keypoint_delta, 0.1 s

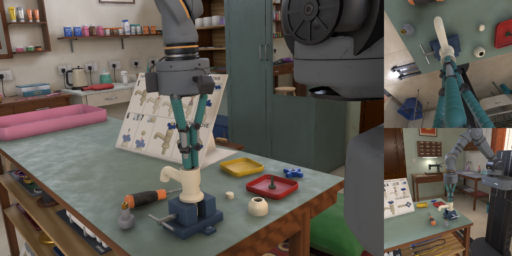R -18 227 652, 1 100 0, 36 0 93, 4. Base. Camera 365, -1 24 97, 100 6 0

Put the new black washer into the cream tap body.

R500499500486500464514500535
